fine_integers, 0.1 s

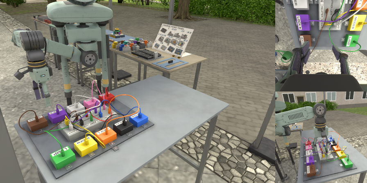R 674 -251 194, 0 0 -100, 94 35 0, 70. Base. Camera 1501 -171 628, -82 34 -46, 37 93 3
67414,-25053,19419,-17903,-25796,36,7035,0,0,0

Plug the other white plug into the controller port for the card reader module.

done
